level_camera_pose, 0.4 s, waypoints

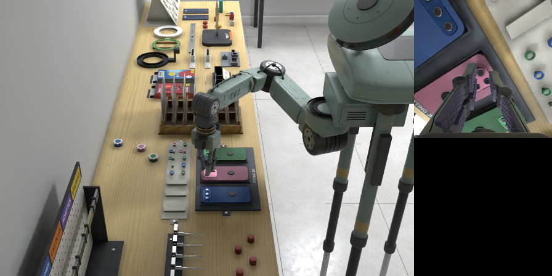R -10 1067 1423, 0 100 0, -84 0 54, 19. Base. Camera 1120, 0 55 83, 100 1 0
R498767606500600500416500554019 B500500500

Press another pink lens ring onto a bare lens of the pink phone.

R486762623500600500400500499018
